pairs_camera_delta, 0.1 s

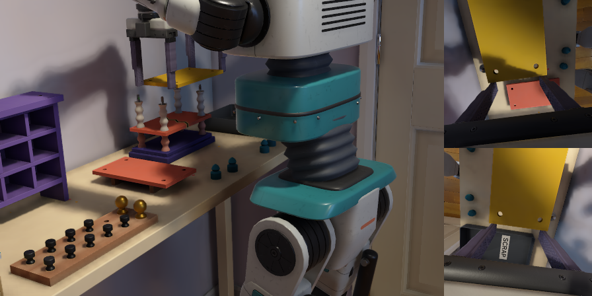R -45 -239 1756, 3 96 29, -86 -12 50, 94. L -174 -171 1552, 4 95 30, 86 12 -50, 94. Base. Camera 510, -4 -96 -29

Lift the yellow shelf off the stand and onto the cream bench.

R: position x=+29 y=+11 z=-20 rotation rx=-0.9 ry=-0.2 rz=+0.2 | L: position x=+32 y=+8 z=-14 rotation rx=+0.6 ry=+0.3 rz=-0.5 | base forward=+0 left=+0 turn_left=+0.0
